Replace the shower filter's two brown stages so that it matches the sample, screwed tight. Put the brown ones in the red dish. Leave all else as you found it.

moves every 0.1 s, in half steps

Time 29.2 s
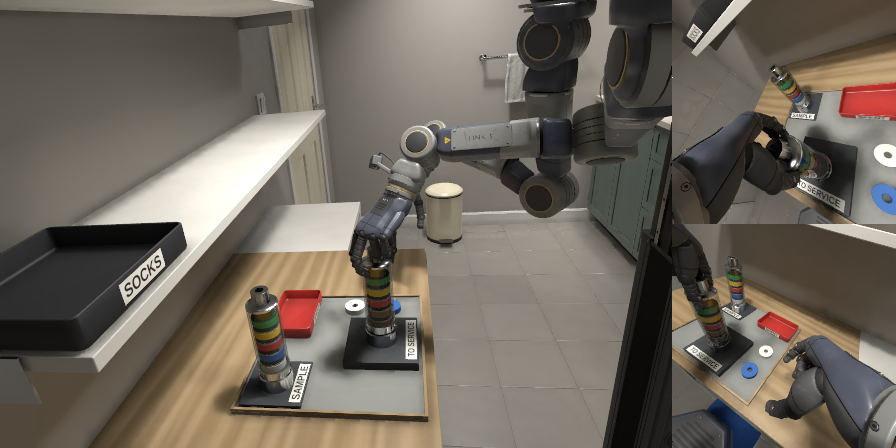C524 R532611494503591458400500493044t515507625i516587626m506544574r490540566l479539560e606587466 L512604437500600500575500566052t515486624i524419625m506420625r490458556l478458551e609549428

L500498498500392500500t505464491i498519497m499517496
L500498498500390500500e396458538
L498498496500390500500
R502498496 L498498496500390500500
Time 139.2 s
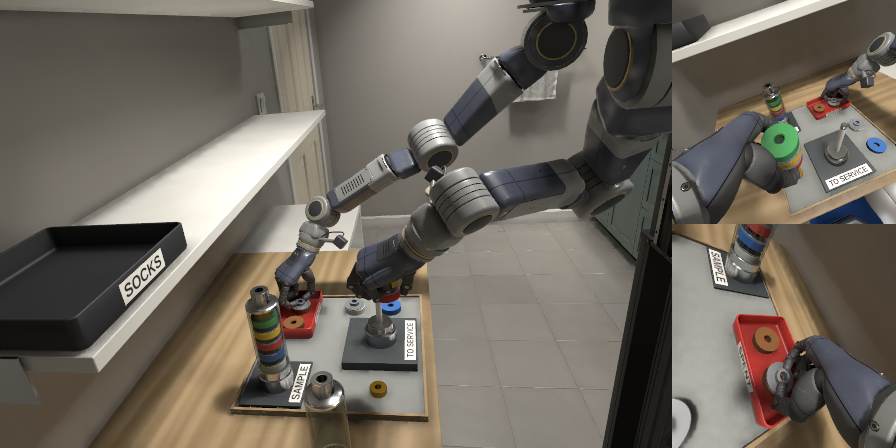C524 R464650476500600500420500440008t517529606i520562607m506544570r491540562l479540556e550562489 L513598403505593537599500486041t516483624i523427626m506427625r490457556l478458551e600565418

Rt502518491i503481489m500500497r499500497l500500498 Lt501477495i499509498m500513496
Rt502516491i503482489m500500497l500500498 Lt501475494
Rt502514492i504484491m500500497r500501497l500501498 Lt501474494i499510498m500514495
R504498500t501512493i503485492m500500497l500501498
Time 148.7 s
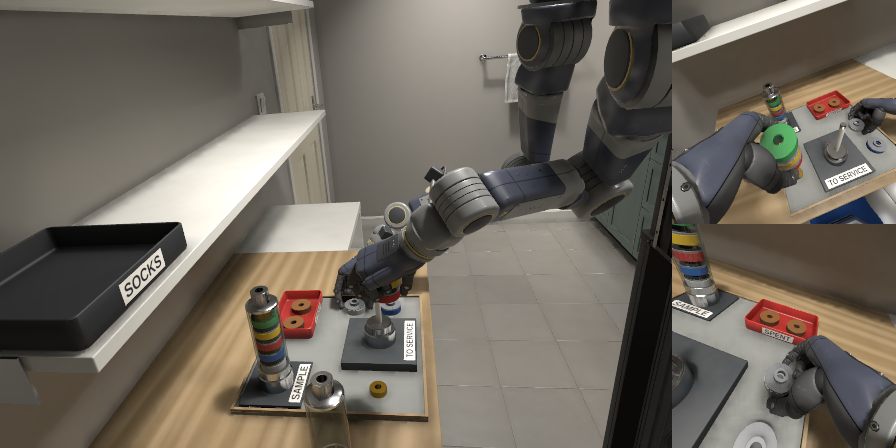C524 R498651473494590458401500514034t516512624i515578626m506543574r490540566l479539560e602585488 L513598403505593537599500486041t515483624i524427625m507426625r490457556l478458551e600566418

Rt499510500i500495500
Rt499509500i500494500
R502504498t500512498i502485497m500500499r500500499l500500499
Rt501527493i504470491m500500497r500500497l500500497 Lt503475494
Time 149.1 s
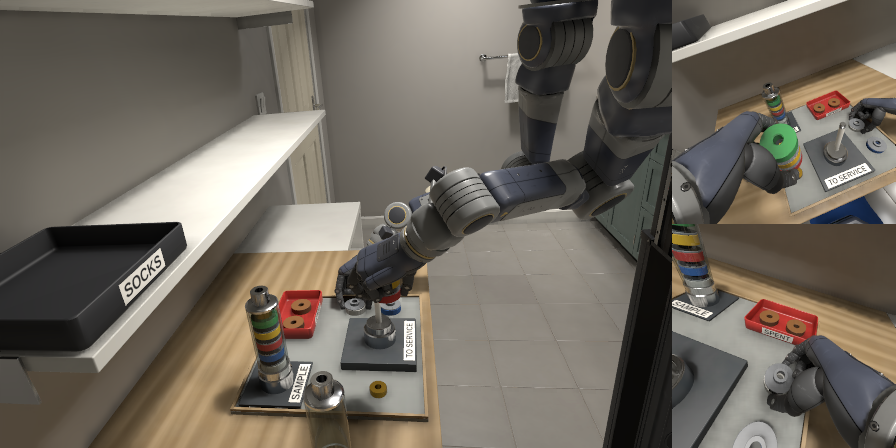C524 R498650473494591458401500514029t516515625i515575626m506543574r490540566l479539559e602585489 L513598403505593537599500486041t515483624i524427625m507426625r490457556l478458551e600566418

Rt502539487i505460484l501500497
Rt502540487i505463485m500500497r500500497
Rt502542486i504462484m500500497r500500497l501501498
Rm500500497l501500498
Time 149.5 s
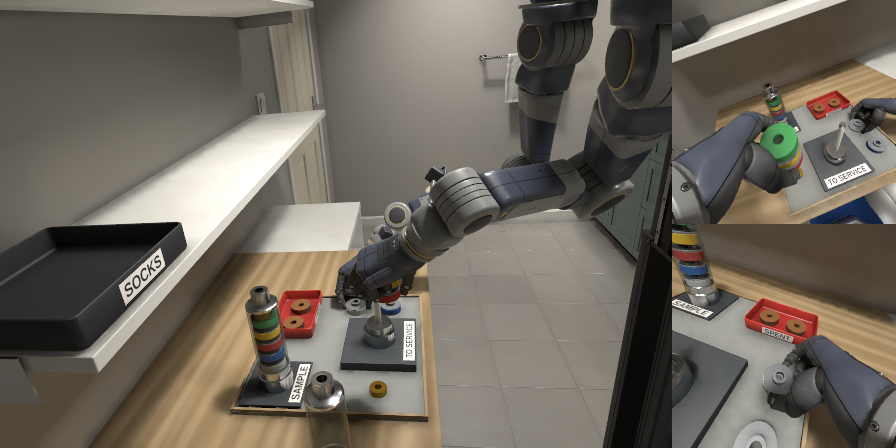C524 R498651473494591458401500514027t516516624i515572625m506543570r490540562l479539556e602585489 L513598403505593537599500486041t516482624i524427625m507426625r490457556l478458551e600566418

Rt503541486i506462485m500500497r500500497l500500498
R502500498t502537489i505466488m500500497r500500497l500500498
R502490498t501534490i504468489m500500497l500500498
R502476496t501531491i505470490m500500497r500501498l500501498
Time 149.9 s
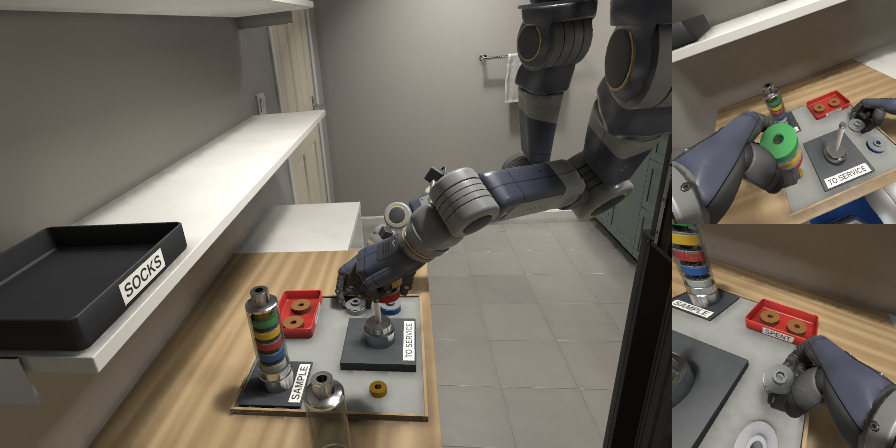C524 R498650473494591458401500514027t516516624i514573625m506543566r490540559l479540553e602585488 L513599403505593537599500486041t516482624i524427625m507426625r490457556l478458551e600566418

R506452486t501526494i505474493m500500497r500501498l500501498e514504484
R510430476t500518497i503482496l500501498
R514416466t499511498i502488498m500501498r500501498
R516410460t499513498i501487498l500501499
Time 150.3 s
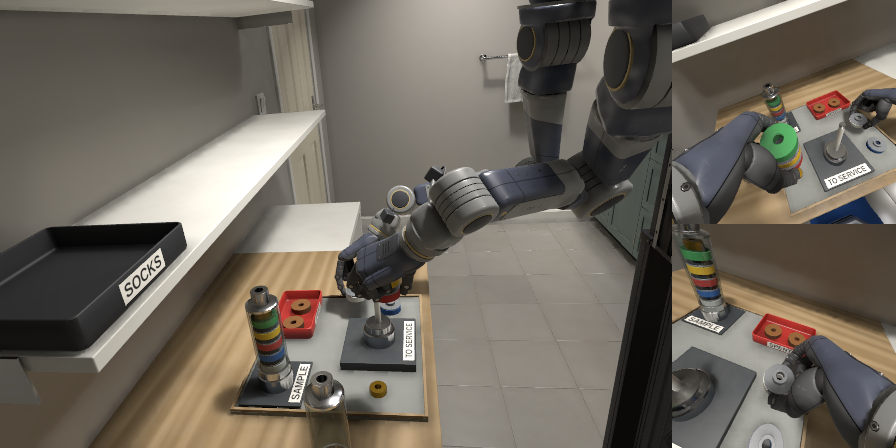C524 R499639470494591458401500514027t516516625i515573625m506544563r490541557l478541551e606587480 L513598404505593537599500486041t516482624i524427625m507426625r490457556l478458551e600566418

R516410460t501518497i503483496m500501499r499502499
R518410460t502527494i504475493m500501500
R518410460t503534491i505467489
R518412458t504538488i505464486r500501500
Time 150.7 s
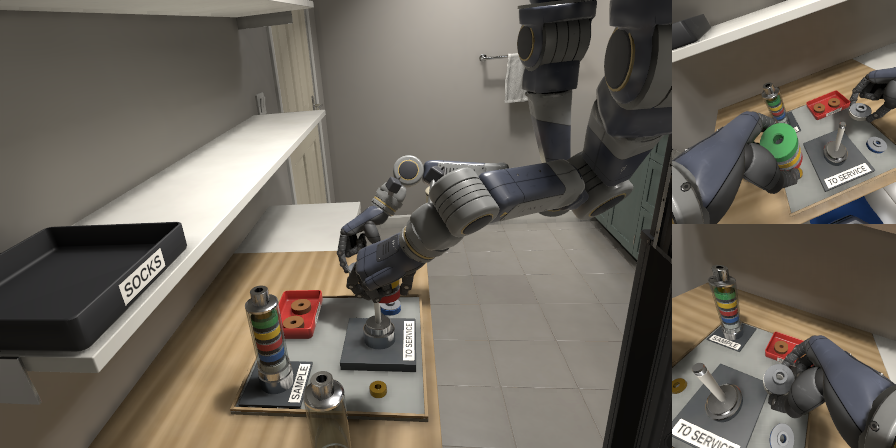C524 R502619461493591458401500515028t515516624i516573625m506545562r490542556l478542551e608587470 L513598403505593537599500486041t516482624i524427625m507426625r490457556l478458551e600566418

R518414458t504542486i505461484
R518422456e488496566
R520446454t504539487i506462485e490498538
R520474450t504536489i505465487e502500484
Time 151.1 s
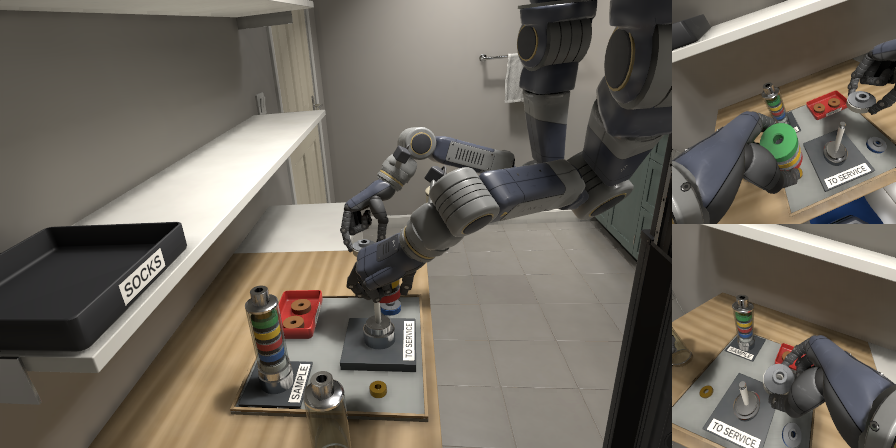C524 R507600451494591459401500514027t515517624i516573625m506545563r490543556l478542551e606587477 L513598403505593537599500486041t516482624i524427625m507426625r490457556l478458551e600566418

R520494442t504531491i504469489e516502428
R522506442t502523495i504477494m500500499r500501499l500501499e526496400
R520510454t501514498i503486497m500501498r500501498e526492418
R516508470t500511499i501488498m500500499r500501499
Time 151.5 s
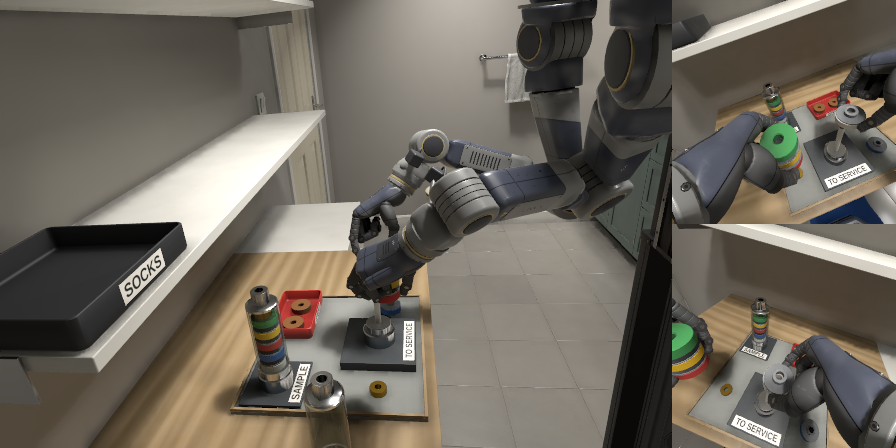C524 R511600439494591458401500514028t516516624i515573625m506546562r490544555l478542550e611586460 L513598403505593537599500486041t516482624i524427625m507426625r490457556l478458551e600566418

R508504486t500512498
Rt500516498i501487498m500499501r500500501l500499501
Rt501519496i502483496
R502500500t502524495i503477494m500500501
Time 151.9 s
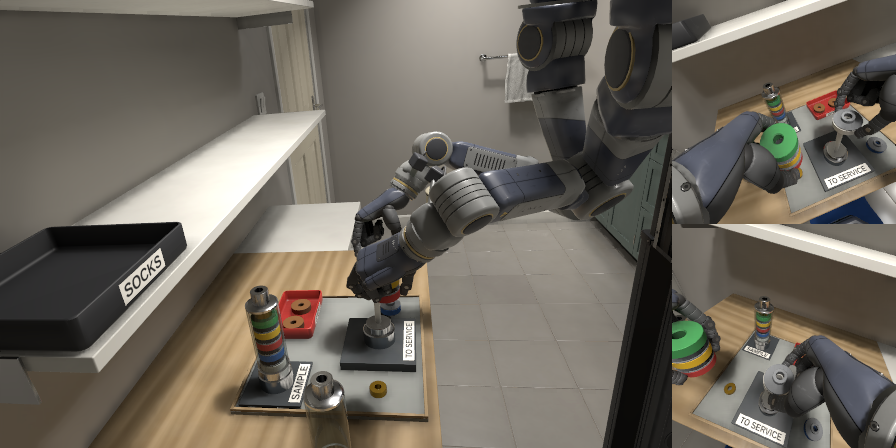C524 R511601437494591458401500514028t516516624i515574626m506545562r490544555l478542550e612586457 L513599403505593537599500486041t516482624i524427625m507426625r490457556l478458551e600566418

Rt502520496i503480495
Rl501500500
hold
Rt501522495i502478494
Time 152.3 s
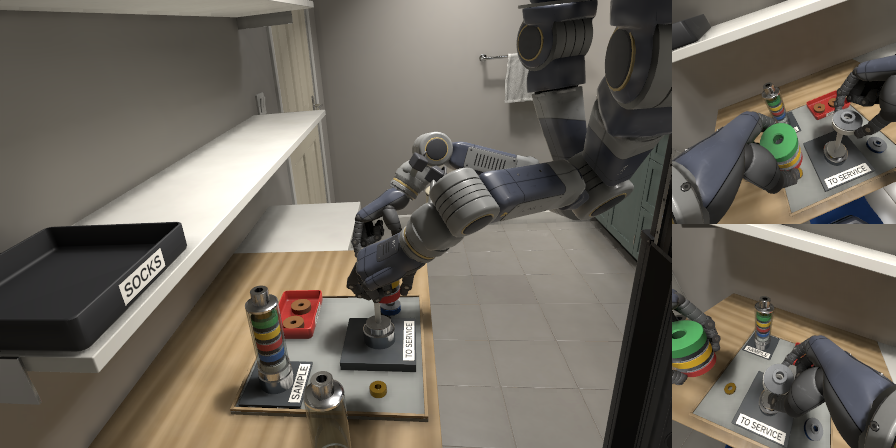C524 R511601437494591458401500514028t516516624i516573626m506545562r490544556l478542551e612586457 L513598403505593537599500486041t516482624i524427625m507426625r490457556l478458551e600566418

Rt502526494i503474492
R498498502t502530492i503471490
R496498502t503534490i505467488
R494500504t503532491i505470490
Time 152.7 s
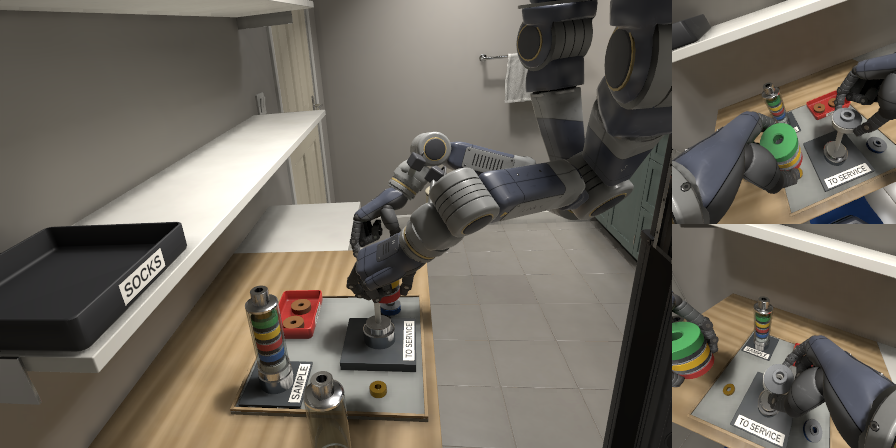C524 R510601438494591458401500514027t516517624i516573625m506545562r490544556l478542550e611586459 L513598403505593537599500486041t516482624i524427625m507426625r490457556l478458551e600566418

R496500502t501523495i503478494m500500499r499500499 Lt501475494
R498502502t501518497i500481496
R502504498i501482496
R502506498t501518497i502483496m500500501
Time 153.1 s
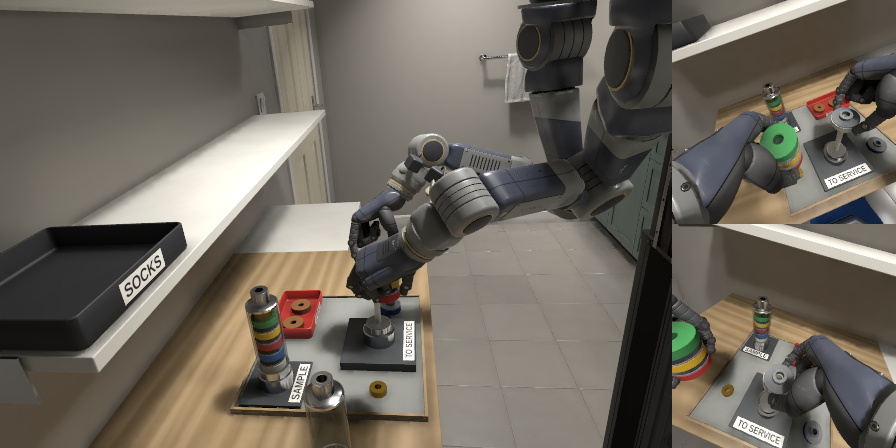C524 R510602438494591458401500514028t516516624i515573626m506545562r489544555l478542550e611587461 L513598403505593537599500486041t516482624i524427625m507426625r490457556l478458551e600566418

R502512498t501517497i502484496r500500501
R502516500t501516497
R502520500t501517497i502483496
R504522500t501519497i502482496
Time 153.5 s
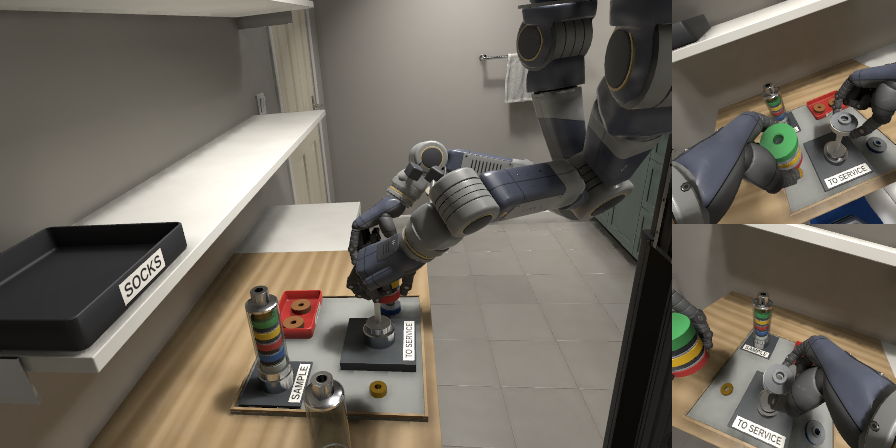C524 R510606438494591458401500514028t516516624i515573625m506545563r490544556l478542551e612586457 L513598403505593537599500486041t516482624i524427625m507426625r490457556l478458551e600566418

R504526500t502524495i503477494
R502540498t502528493i504473492
R502552498t503532491i505469490
R502560500t502524495i504477494m500500499r500500499
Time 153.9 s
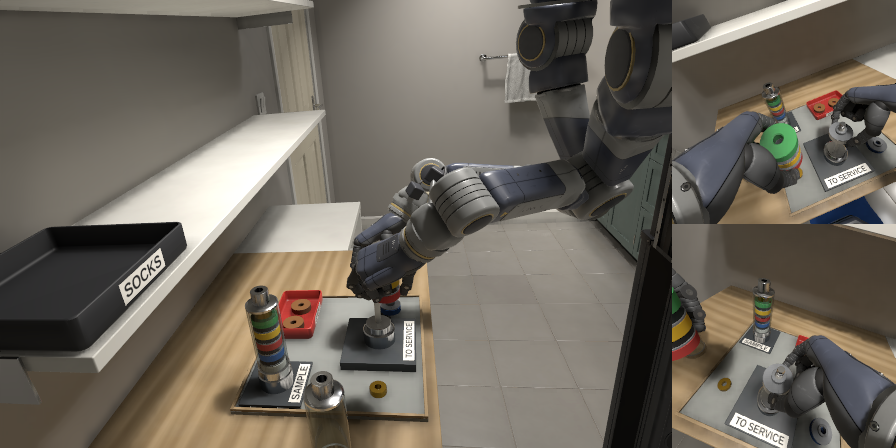C524 R510616438494591458401500514027t516517624i515573625m506545563r490544556l478542551e615584453 L513598403505593537599500486041t516482624i524427625m507426625r490457556l478458551e600566418

R502564500t501519497i503481496e508494482
R502564500e504496486
R502560500t501521496i502479495
R502550498t501518497i502482496m500500501
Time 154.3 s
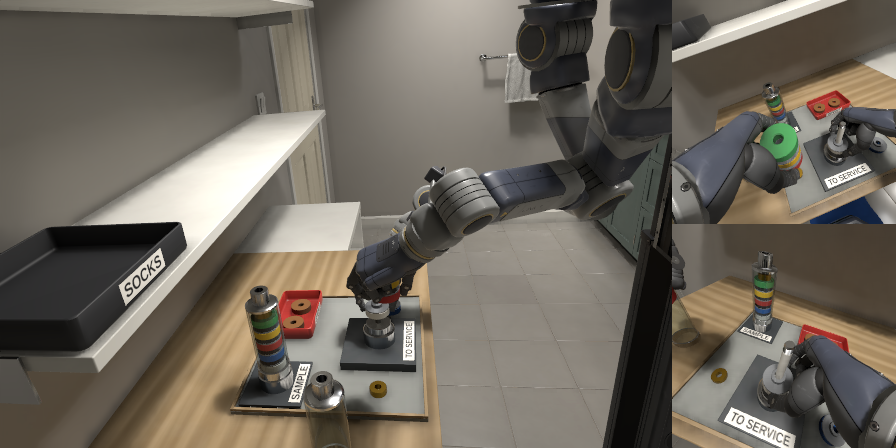C524 R510630438494591458401500514028t516516624i515573626m506545562r490543555l478542550e616584450 L513599403505593537599500486041t516482624i524427625m507426625r490457556l478458551e600566418

R502538500
R502524500
R502510500
R502502500
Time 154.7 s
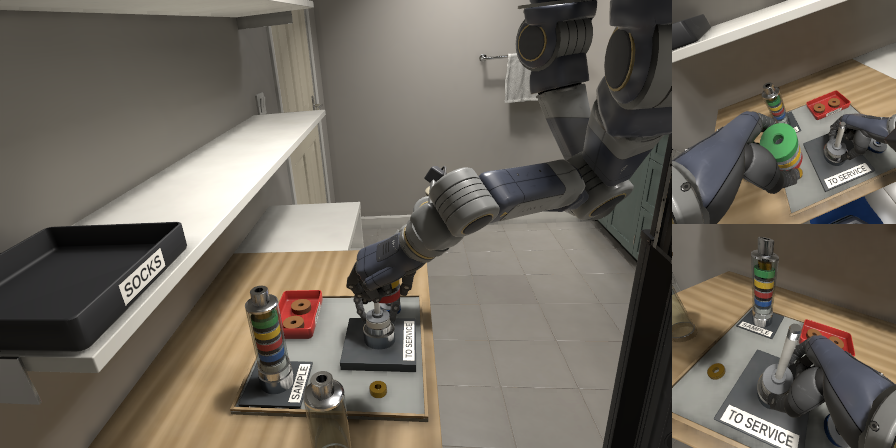C524 R510635438494591458401500514028t516516624i515573626m506545563r490543555l478542550e616584451 L513598403505593537599500486041t516482624i524427625m507426625r490457556l478458551e600566418

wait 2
Rt500513498i501487497
R502500500500502500500t500504500i500496500
Rt500499500i500501500
R502500500500502500500t500498500i500502500
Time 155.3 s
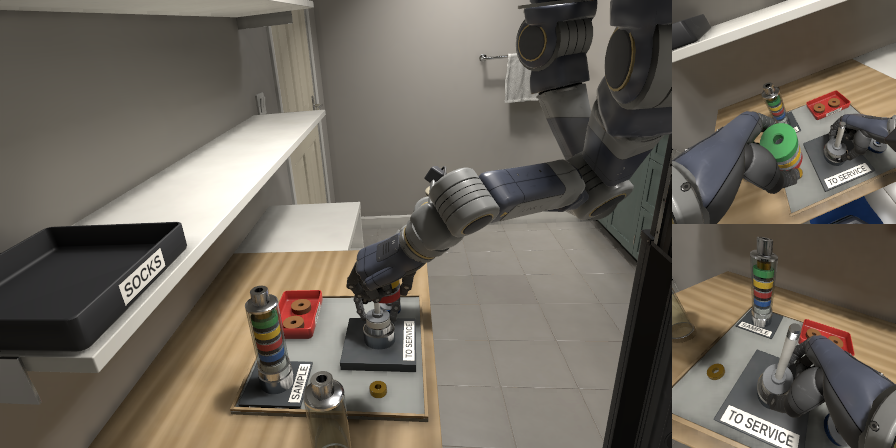C524 R510635438493591458401500515029t516515625i515574626m506545563r490543555l478542550e616584451 L513598403505593537599500486041t516482624i524427625m507426625r490457556l478458551e600566418

R502500500500502500500t500497500i500503500
R502500500500502500500t500496500i500505500r500500501
R504496502500502500500t499490500i500512500m500499505r500499502l500499501
R504492510500502500500t499493500m500499506r500498506l501498505
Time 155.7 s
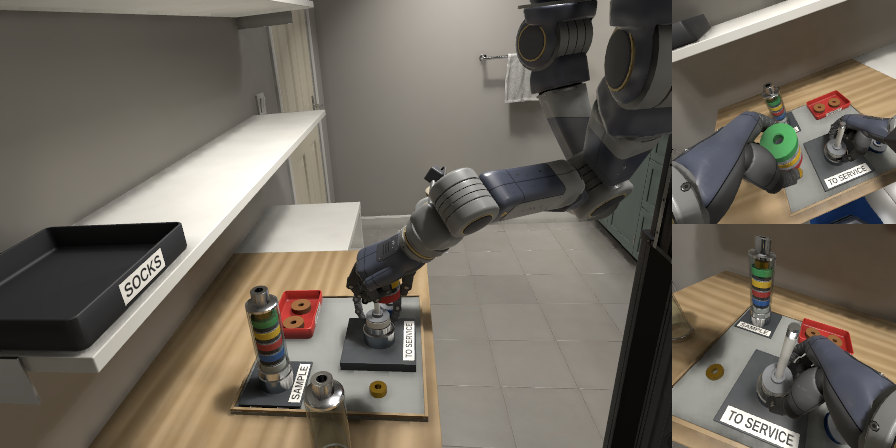C524 R510635438493591458401500516038t516510625i515581626m506545564r490543556l478541551e617583450 L513599403505593537599500486041t516482624i524427625m507426625r490457556l478458551e600566418

R506480524t499496500m500500506r500499504l500499504
R508472538m500500506r500498506l501499506
R510474548m500499505r500499505
R514480554t500501500m500499504l501499504
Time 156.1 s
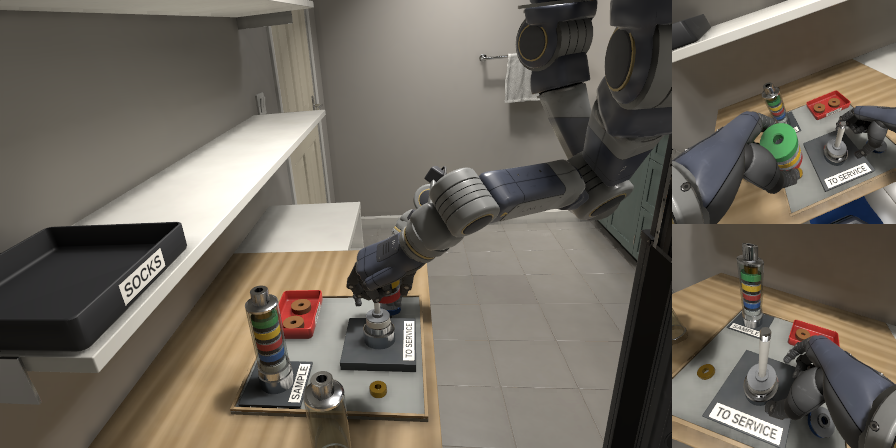C524 R511630446493591458401500517045t515506625i515587626m506544572r490541563l478539557e617583450 L513598403505593537599500486041t516482624i524427625m507426625r490457556l478458551e600566418

R520494562l500500502
R524512568m500500501r500500501
R526526572500498500500e490502498
R528534574502496500500e486502502
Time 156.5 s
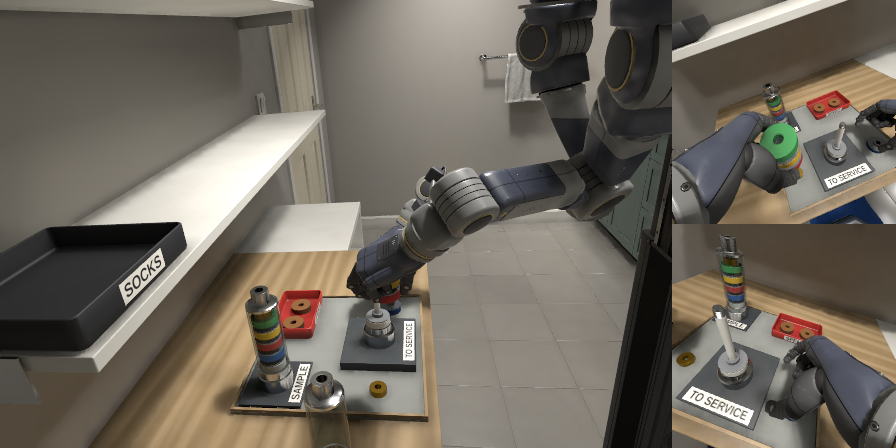C524 R516632461493590458401500516044t515506625i515588626m506543574r490541565l478539559e616584449 L513598403505593537599500486041t516482624i524427625m507426625r490457556l478458551e600566418

R524532562
R518522542500498500500r500500501
R512510520
hold
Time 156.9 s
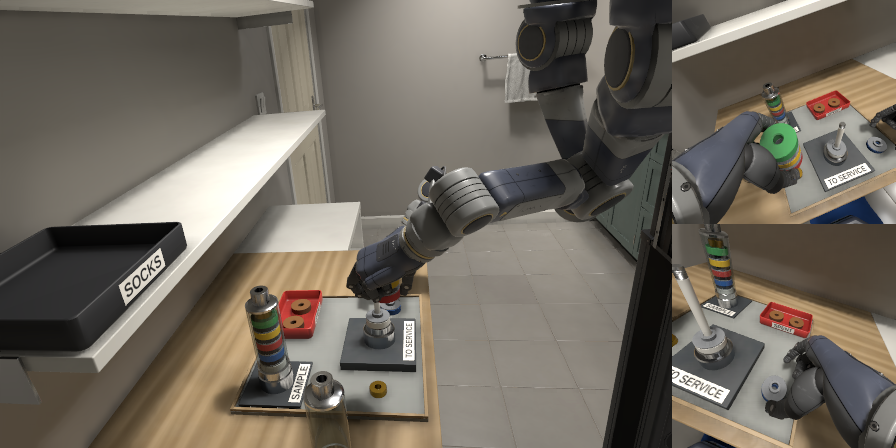C524 R519637471494591458401500514044t515506625i515588626m506543574r490541566l478539559e614584451 L513598403505593537599500486041t516482624i524427625m507426625r490457556l478458551e600566418

hold
hold
hold
R500508498
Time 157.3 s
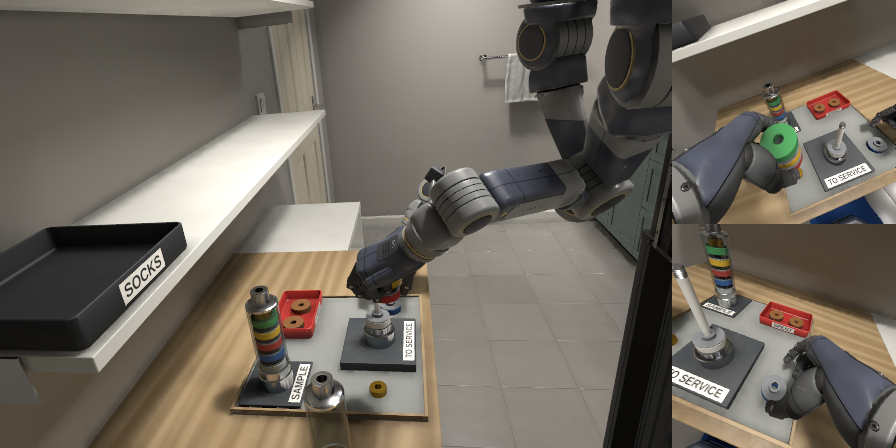C524 R519637471494591458401500515044t515506625i515588626m506543574r490541566l478539559e614584451 L513598403505593537599500486041t516482624i524427625m507426625r490457556l478458551e600566418

R500520496
R500538494
R500548494
R502546494
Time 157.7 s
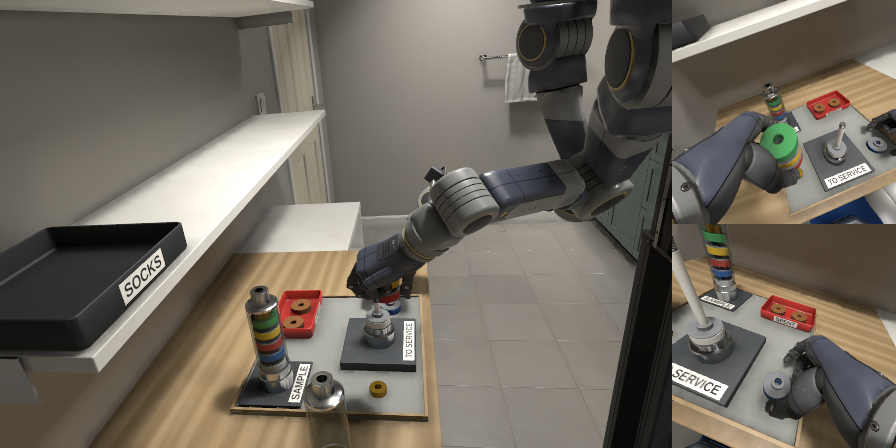C524 R519643470494591458401500514044t515506625i515588626m506543574r490541566l478539559e614585452 L513598403505593537599500486041t516482624i524427625m507426625r490457556l478458551e600566418

R502536496t500503500i500497500
R502524498t500510500i500489500
R502512498t500510500i500489500
R502504498t500510500i500489500 Lt500475494m499514496
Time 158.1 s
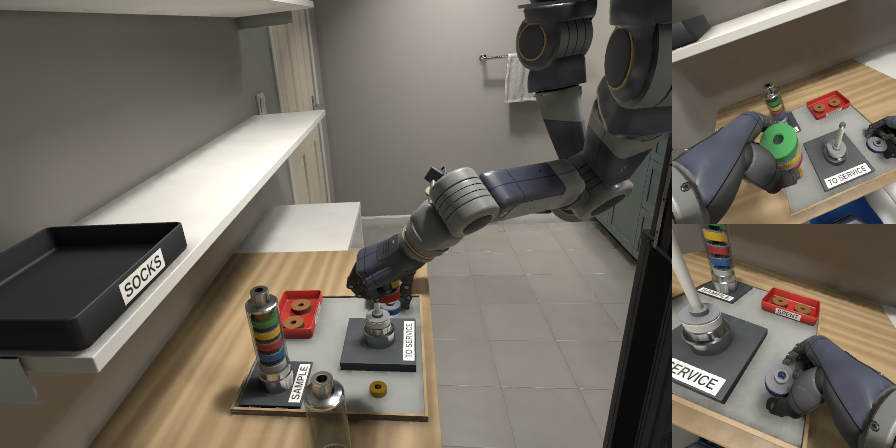C524 R519650470494591458401500515036t516510625i515579626m506543574r490541566l478539559e613585454 L513598403505593537599500486041t516482624i524427625m507426625r490457556l478458551e600566418

hold
R500504498t499509500i500494500
Rt499510499i500494499
Rt499507499i501490498r500500499
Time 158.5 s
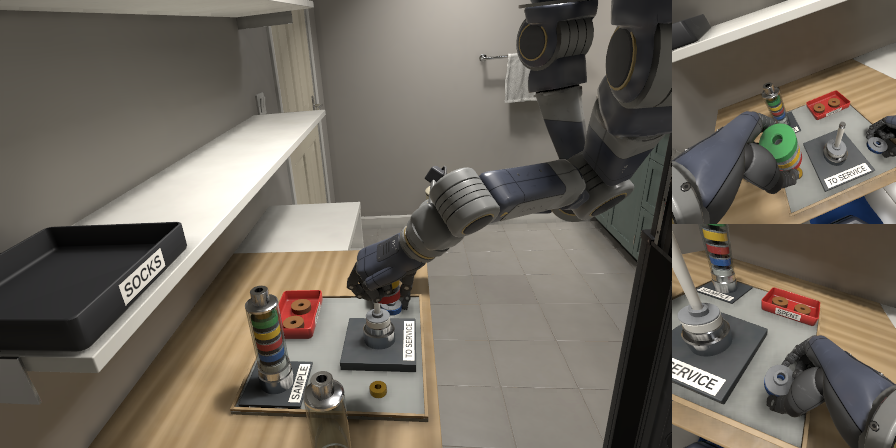C524 R519650470494591458401500515030t516514625i515575626m506543574r490541566l478539559e613585454 L513599403505593537599500486041t514482624i524427625m506426625r490457556l478458551e600566418

Rt500522495i503475493m500500497r500500497l501500498
Rt502537489i505464486
Rt502541488i505463485m500500497r500500497l501501497
Rt503543486i505462484m500500497r500500497
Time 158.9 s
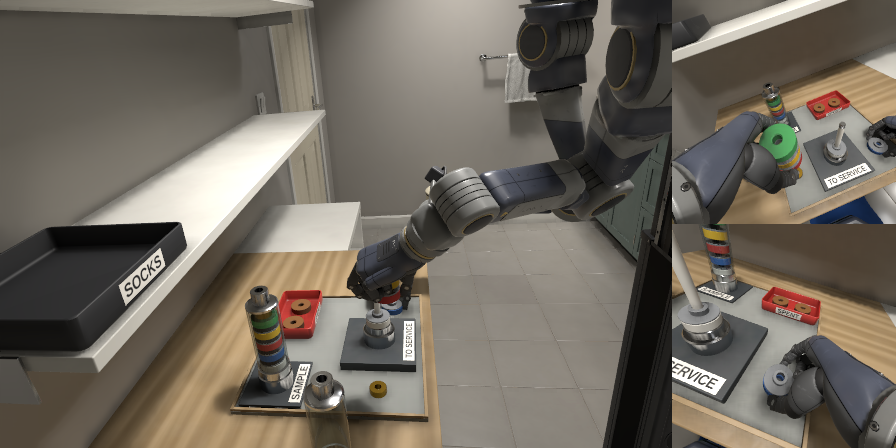C524 R519651470494591458401500514028t516514624i519571625m506543571r490541563l479540557e613585454 L513598403505593537599500486041t514482624i524427625m506426625r490457556l478458551e600566418

Ri502462484m500500497l501500498
R502500500t503541487m500500497r500500497l500500498
R502492500i506463485m500500497l500500498
R500476498t503537489i506465486m500500497r500501497l500500498
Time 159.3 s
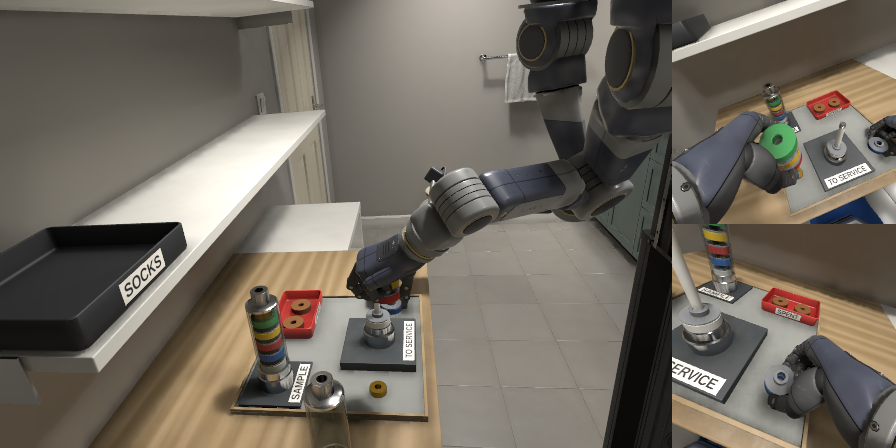C524 R519650470494591458401500514027t516515624i514572625m506544567r490540560l479540554e613585453 L513599403505593537599500486041t514482624i524427625m506426625r490457556l478458551e600566418

R498450490t502530493i505471491m500500497r500501497l500501498
R498430480t501521496i504479495m500500497l500501498
R496418470t500512499i502487498m500500497r500501497l500501498e508494480 Lt503476494m500514495
R492410466t501513498i501485497m500501498l500501498e506496484
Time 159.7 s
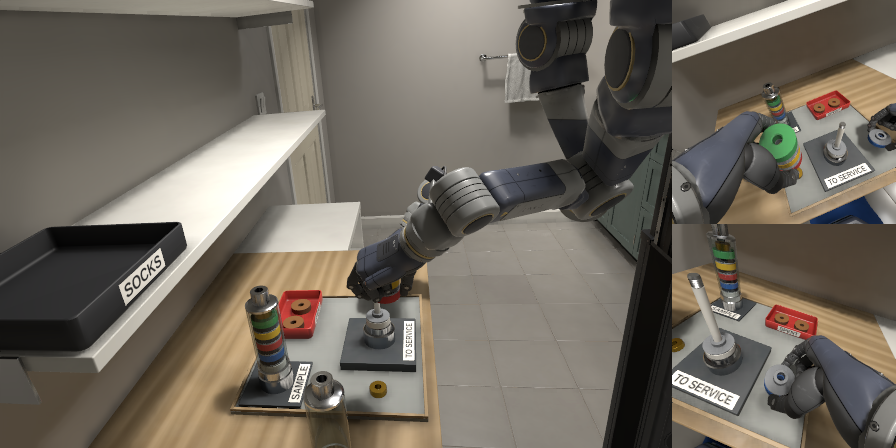C524 R518634465494591458401500515029t515514624i515572625m506544563r490542556l478541551e615584450 L513598403505593537599500486041t515482624i524427625m506426625r490457556l478458551e600566418

R492408464t502518497i502482495
R492408464t502525495i503477493m500501500r499502499
R492410464t503533492i504469489
R492410464t504538489i505465486
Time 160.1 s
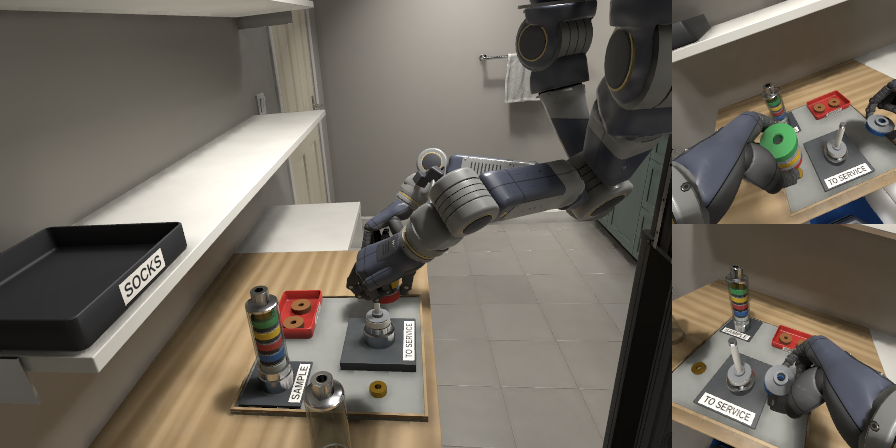C524 R516613457494591459401500515028t516515624i514571625m506545563r490543555l478542550e617584450 L513598403505593537599500486041t516482624i524427625m506426625r490457556l478458551e600566418

R492414464t504542487i506462484
R490422462i507462484
R490446458t504541487
R488474450t503538488i505464485
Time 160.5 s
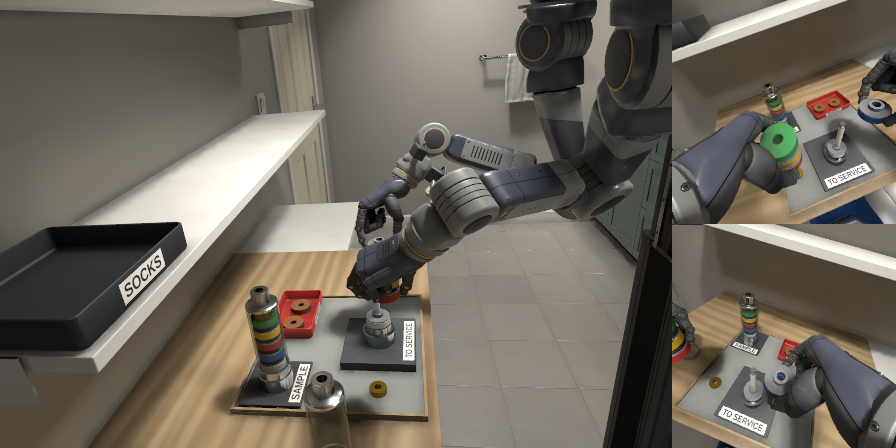C524 R513599448494591459401500515028t516515624i515572625m506545563r490543555l478542550e613586460 L513598403505593537599500486041t516482624i524427625m506426625r490457556l478458551e600566418

R486496446t503535490i505466487
R486508446t503532492i505468489
R490510456t503530493i504470490
R494506470t503529493i501471490
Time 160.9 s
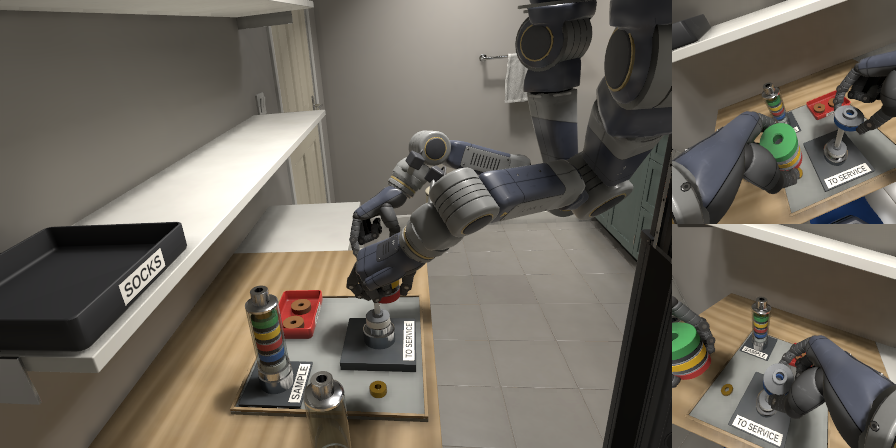C524 R510601438494591459401500515028t515515624i520572626m506545563r490543555l478542550e610587467 L513598403505593537599500486041t516482624i524427625m506426625r490457556l478458551e600566418

R500502484t505532491i499468488
R502500494t505533491i502468488
Rt505532492i501469489 Lt501475494
Rt507538489i497463484
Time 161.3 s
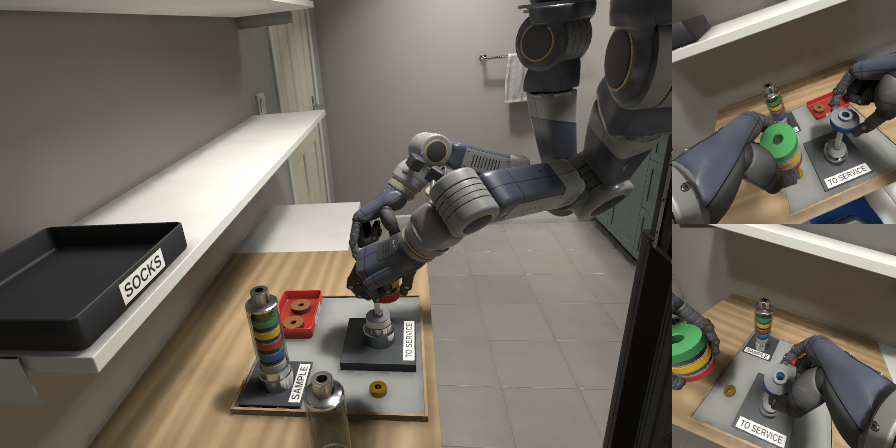C524 R510601437494591458401500515028t516516624i518572625m506545563r490543555l478542550e610587468 L513598403505593537599500486041t516482624i524427625m506426625r490457556l478458551e600566418

Rt508539488i502462484
R500500502t505537489i504464486
Rt503535490i505467488
R500502504t500533491i505469489
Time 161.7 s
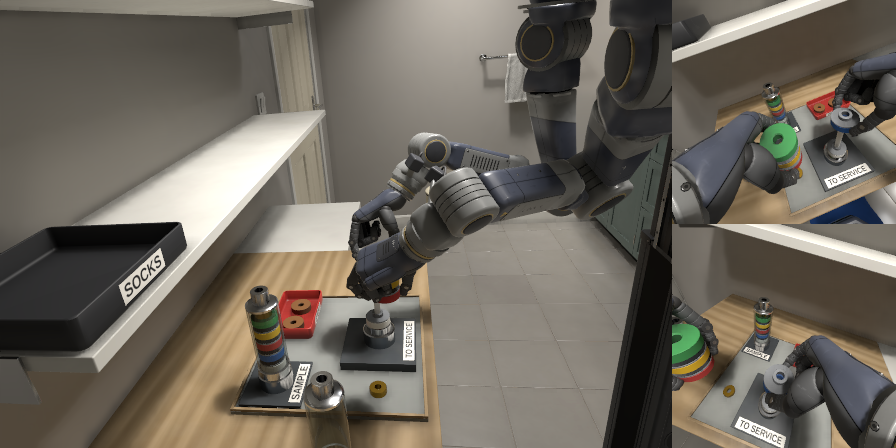C524 R510601437494591458401500515028t520515624i514571625m506545563r490543555l478542550e609587468 L513598403505593537599500486041t515482624i524427625m506426625r490457556l478458551e600566418

R500506504t500531492i505471490
R500510502t499529493i505472491
R500514500t499528493i505473491
R502518500t499528494
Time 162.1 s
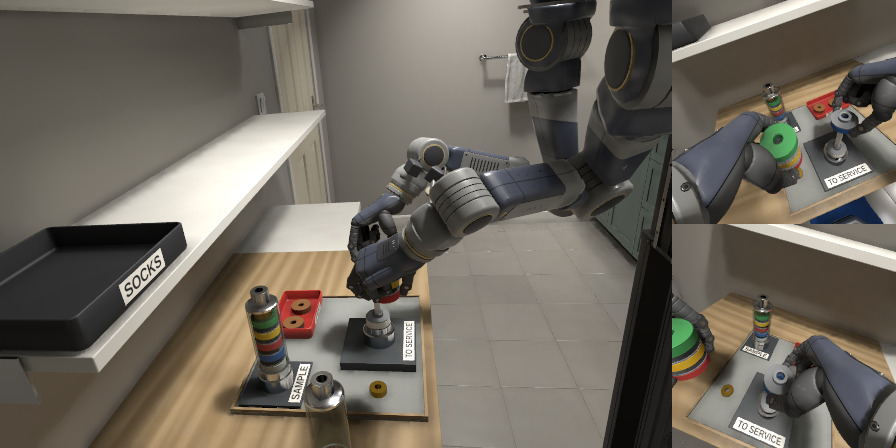C524 R509604438494591458401500514028t518515624i515572625m506545563r490543555l478542550e610587467 L513598403505593537599500486041t515482624i524427625m506426625r490457556l478458551e600566418

R502520500i504473492e512496476
R502522500t501530493i504472491
R502530500
R502544500
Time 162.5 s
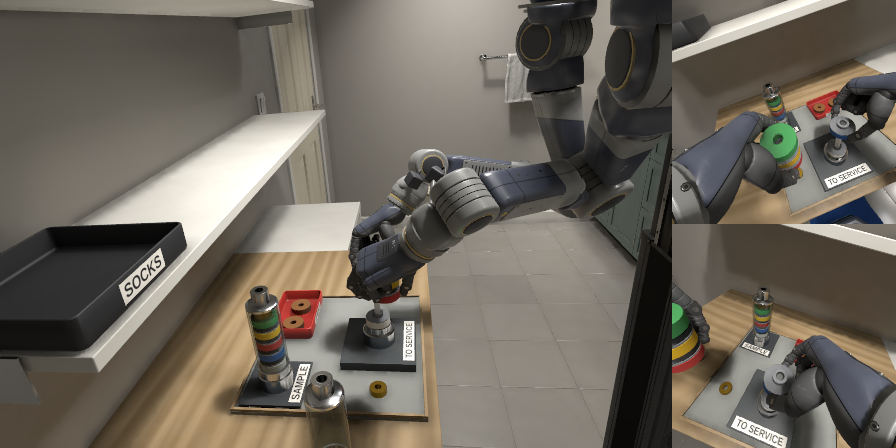C524 R509610438494591458401500514028t518515624i516572625m506545563r490543555l478542550e613586462 L513598403505593537599500486041t515482624i524427625m506426625r490457556l478458551e600566418

R502556500t500532492i503470490
R502560500t501533491i503468488
R502558500t501534491
R502550502t501532492i506469490
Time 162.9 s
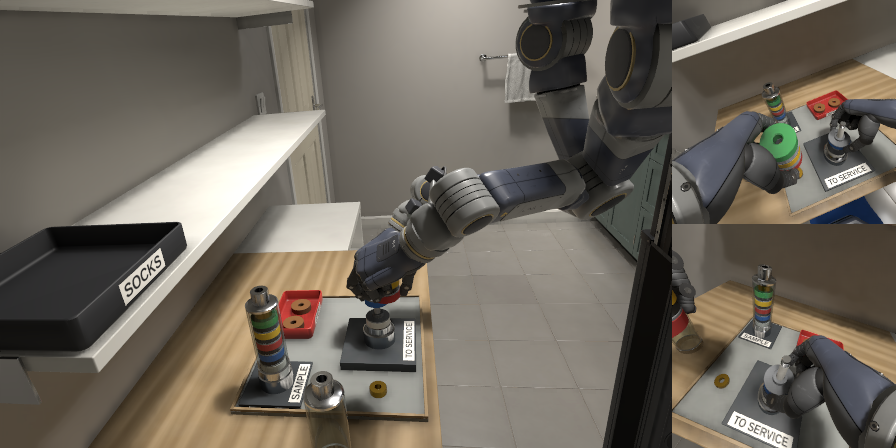C524 R509622437494591458401500514028t518515624i514571625m506545563r490543555l478542550e616585457 L513598403505593537599500486041t515482624i524427625m506426625r490457556l478458551e600566418

R502538502t500531492i505470490
R502524502i505471490
R502512500
hold
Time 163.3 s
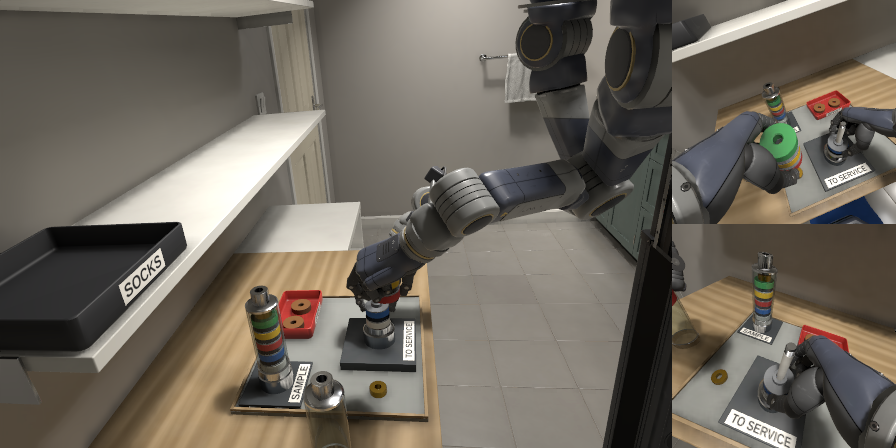C524 R509628437494591458401500514028t517515624i515571625m506545563r490543555l478542550e617585457 L513598403505593537599500486041t515482624i524427625m506426625r490457556l478458551e600566418

Rt501530493
Ri504472491
hold
Rt500522496i502478494
R502500500500502500500t500508499i501492498
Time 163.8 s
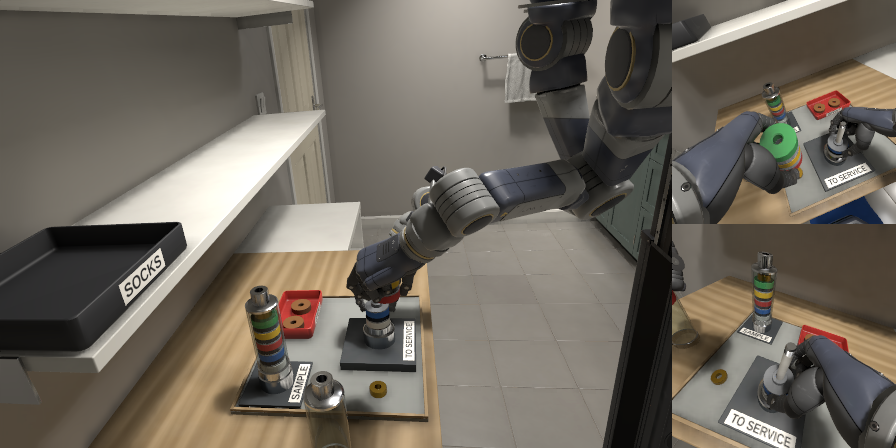C524 R509628438494591458401500515028t517515624i515572625m506545563r490543555l478542550e617585457 L513598403505593537599500486041t515482624i524427625m506426625r490457556l478458551e600566418

Rt500499500i500501500
R502500502500502500500t500498500i501502500
R502500500500502500500t500497500i500503500
R502498500500502500500t500497500i500504500
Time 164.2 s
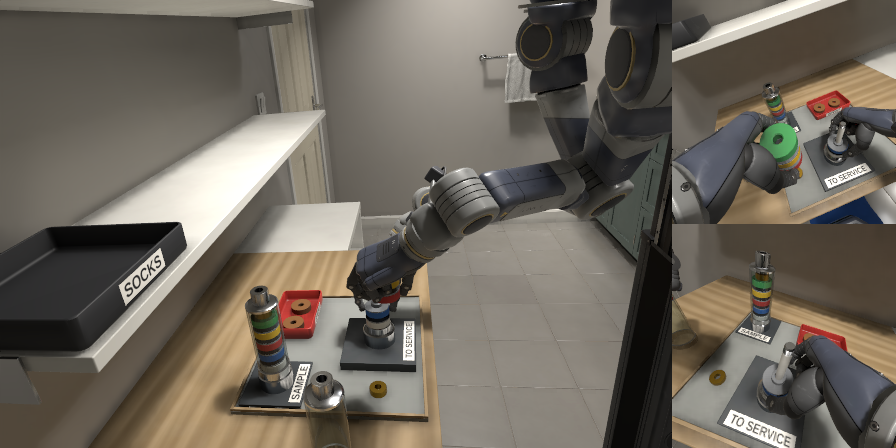C524 R509629438493591459401500516033t517512624i515574625m506545563r490543555l478542550e617585456 L513598403505593537599500486041t515482624i524427625m506426625r490457556l478458551e600566418

R502498500500502500500t499491500i500513500m500499505r500498504l500498504
R504494504500502500500t499494500m500498507r501496505l500499503
R504490510500502500500t498497500m500498508r500499505l501498506
R506480524m500500506r500500503l501499502
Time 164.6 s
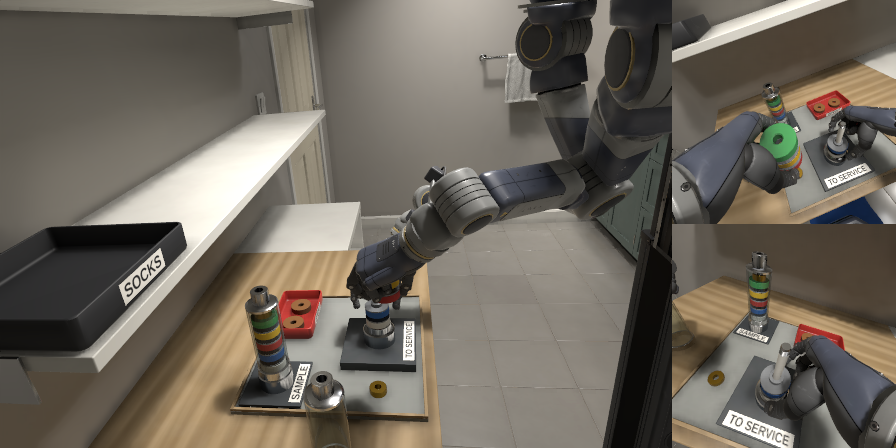C524 R509628439493591459402500518044t516505625i515586625m506543569r490540560l478540554e617585455 L513598403505593537599500486041t515482624i524427625m506426625r490457556l478458551e600566418

R510470540m500501504r500500502l501498503 L502500502
R514466552500498500500m500501503r500500502l501499503 L502500510
R518468560500496500500r500500502 L500500522
R524472568500494500500r500500502e492500490 L498502542
